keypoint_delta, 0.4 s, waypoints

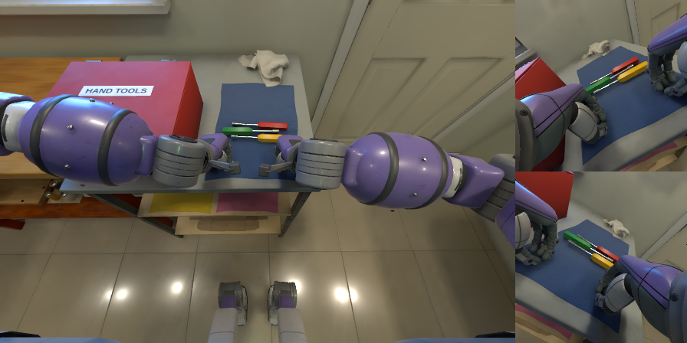R 58 451 257, -12 99 0, 0 0 100, 4, tips 17 42 120, 21 59 123, 4 64 124, -12 63 122. L -83 451 262, 12 99 0, -1 0 -100, 6, tips 16 -41 120, 21 -59 123, 4 -64 124, -12 -63 122. Base. Head 0 62. Camera 1316, 0 88 47, 100 0 0

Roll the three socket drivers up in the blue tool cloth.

R500501506500499494500499504t499494504i500501502m500496501r500495500 L500500506500501495500501504t499505504i500500503m500506502r499506500
